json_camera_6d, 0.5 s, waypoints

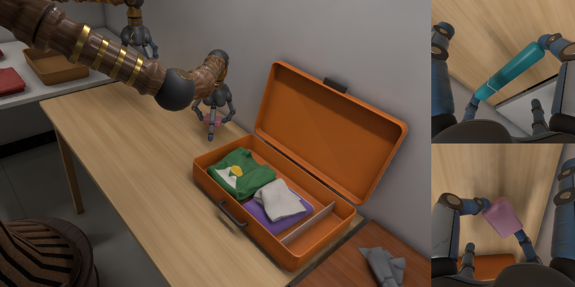R -11 -106 1414, -7 69 72, 99 11 -1, 74, tips 0 -47 178, 129 0 171, 0 47 178, -117 0 177. L -341 -344 1464, -8 79 61, -68 40 -61, 164, tips 0 93 179, 117 0 176, 0 -91 179, -116 0 177. Base. Camera 850, 8 -79 -61
{"right": {"position": [-0.011, -0.106, 1.414], "rotation": [0.082, -0.711, 0.698, 0.994, 0.107, -0.007], "gripper": 0.074, "thumb": [0.000, -0.047, 0.178], "index": [0.129, 0.000, 0.171], "middle": [0.000, 0.047, 0.178], "ring": [-0.117, 0.000, 0.177]}, "left": {"position": [-0.341, -0.344, 1.464], "rotation": [0.724, 0.469, -0.506, -0.685, 0.399, -0.610], "gripper": 0.164, "thumb": [0.000, 0.093, 0.179], "index": [0.117, 0.000, 0.176], "middle": [0.000, -0.091, 0.179], "ring": [-0.116, 0.000, 0.177]}, "base": [0.000, 0.000, 0.000]}

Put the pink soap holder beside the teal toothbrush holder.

{"right": {"position": [-0.062, -0.144, 1.254], "rotation": [-0.443, -0.679, 0.585, 0.884, -0.223, 0.410], "gripper": 0.059, "thumb": [0.000, -0.036, 0.175], "index": [0.130, 0.000, 0.171], "middle": [-0.002, 0.030, 0.172], "ring": [-0.116, 0.000, 0.177]}, "left": {"position": [-0.341, -0.343, 1.464], "rotation": [0.724, 0.469, -0.506, -0.685, 0.399, -0.610], "gripper": 0.150, "thumb": [0.000, 0.078, 0.180], "index": [0.116, 0.000, 0.177], "middle": [0.000, -0.070, 0.180], "ring": [-0.116, 0.000, 0.177]}, "base": [0.000, 0.000, 0.000]}
